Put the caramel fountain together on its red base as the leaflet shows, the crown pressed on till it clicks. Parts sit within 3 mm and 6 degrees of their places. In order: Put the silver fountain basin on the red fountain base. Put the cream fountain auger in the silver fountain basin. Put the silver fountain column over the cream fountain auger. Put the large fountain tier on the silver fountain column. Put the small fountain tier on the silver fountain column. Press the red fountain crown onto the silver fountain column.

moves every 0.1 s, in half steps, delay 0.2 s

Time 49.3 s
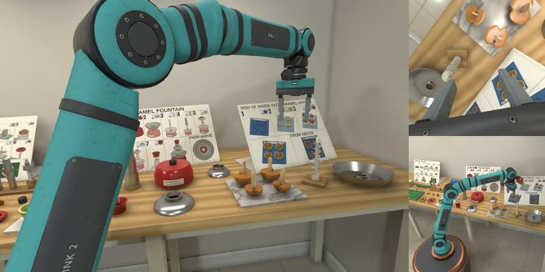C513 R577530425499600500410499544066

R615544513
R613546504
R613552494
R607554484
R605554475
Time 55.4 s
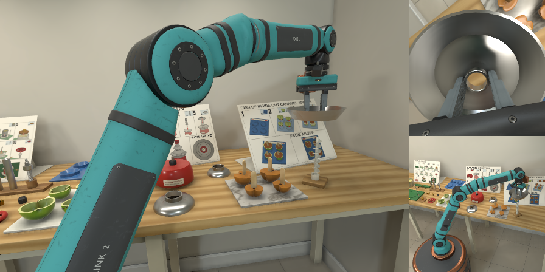C513 R590527427500600500402500520036

R370506507500484500500
R371512508500486500500
R371516508501486502500
R373518507501486502500
R373518507501486502500
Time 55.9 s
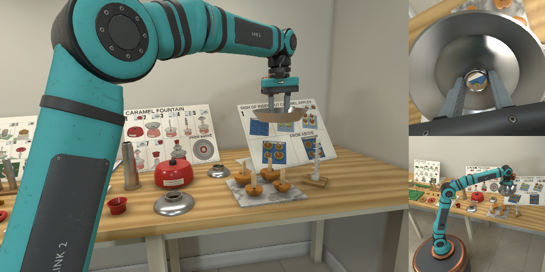C513 R561528429501600499400501507036

R373520507500486500500
R371520508500486500500
R373522507500486500500
R373522507501486502500
R373524507501486502500
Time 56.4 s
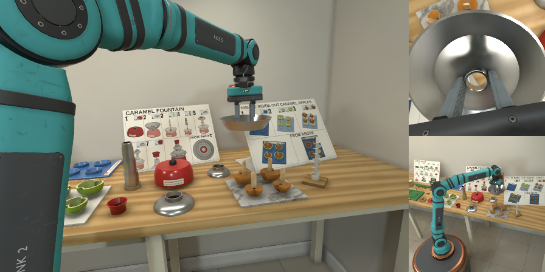C513 R532533431501600499400501496036

R373526507501488502500
R375526507501490502500
R375528507501492502500
R377528509500492500500
R378528508498492501500
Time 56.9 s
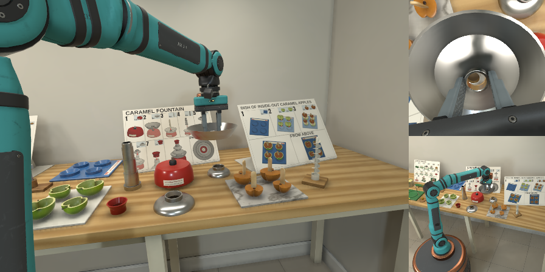C513 R504540432501600500401501485036

R385526507498492501500
R398524507501492502500
R413522506501492502500
R431524504
R448528503501496502500
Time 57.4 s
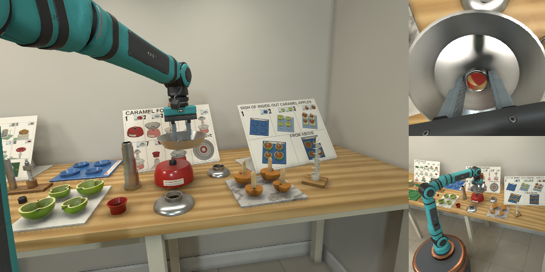C513 R477547434501600499402501479036

R470530501
R484526500
R494516499
R499506498
hold
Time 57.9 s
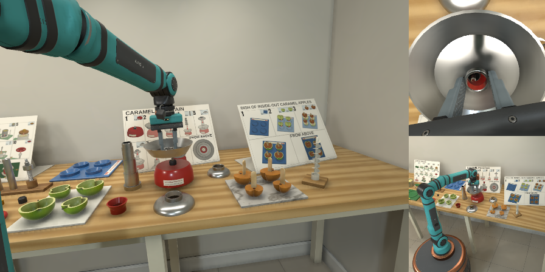C513 R466554435500600500403500476036

hold
hold
hold
R502496499
R503496498
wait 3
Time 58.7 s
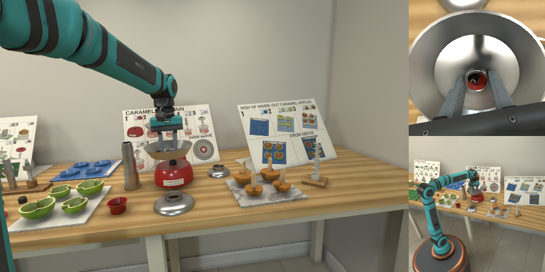C513 R466555435500600500403500476036

R502504506
R506510513
R508516519
R508516519
R506520513
R503524508
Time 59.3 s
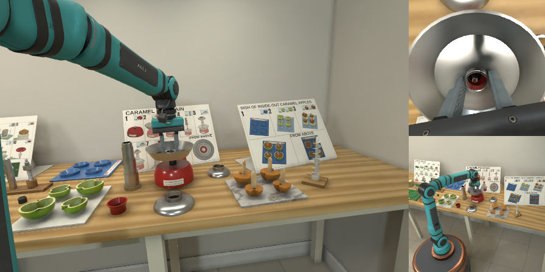C513 R467557437500600500403500476036

R501526502
R500524500
R499522498
R499518498
R499516498
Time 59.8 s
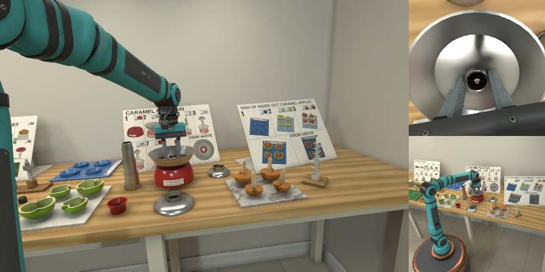C513 R468563439500600500403500476036

R500510497
R500504497
hold
hold
R500502500500500500516
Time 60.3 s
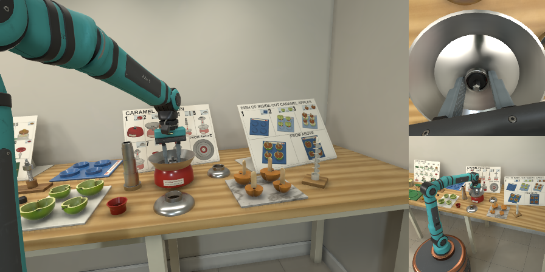C513 R468566439500600500403500476037

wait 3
R500496497
hold
hold
R500482497
R500464497
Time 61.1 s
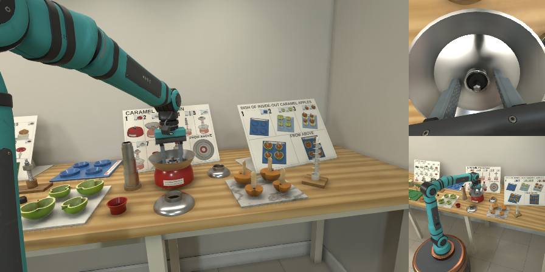C513 R468567439500600500403500476053

R500440497
R506428498
R531422493
R562428489
R594448484
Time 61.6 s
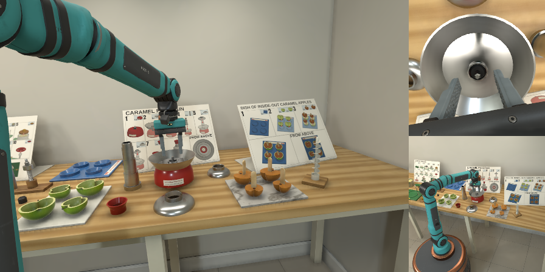C513 R469556439500600500403500476053

R612468480
R621480478
R622482477
R624482475
R625484477
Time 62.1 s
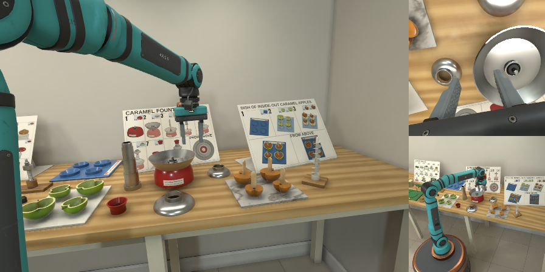C513 R491547436500600500403500476053

R623484478
R623482478
R623484478
R623482478
R623484478
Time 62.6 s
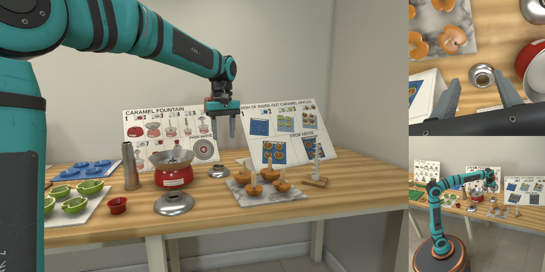C513 R519543431500600500403500476053

R622482480
R621484478
R621482478
R622482477
R621482478
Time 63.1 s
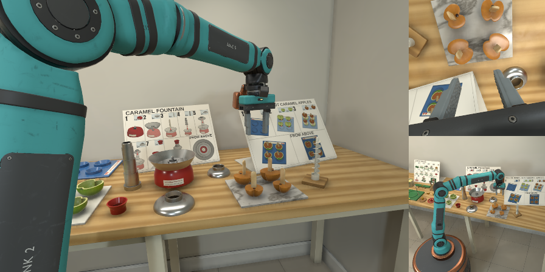C513 R547540427499600500403500476053

R621482478
R617484480
R610484481
R599486483
R584492484
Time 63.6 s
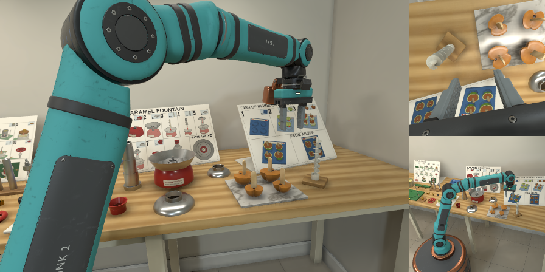C513 R575536422500600500403500476053

R568502486
R547516491
R525526496
R509522498
hold
